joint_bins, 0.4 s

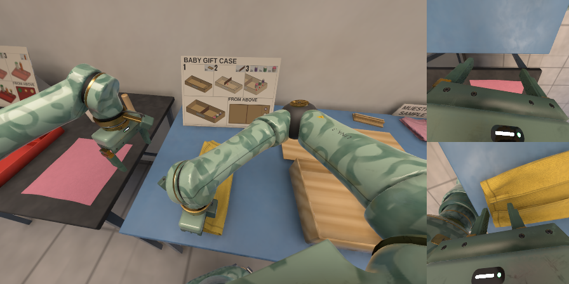R joints 86 17 -96 128 107 -109 87, 303 -28 41, -1 0 -100, 86 -51 -1, 40. L joints 92 29 -78 97 -139 122 76, 513 114 133, 0 0 -100, -78 63 -1, 101. Torso joints 262. Base. Head -18 48. Camera 173 -24 495, 64 -21 -74, -31 -95 0

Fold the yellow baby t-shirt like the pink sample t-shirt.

116 129 127 121 116 127 122 94 128 128 128 128 128 128 128 234 128 128 128 128 128 128
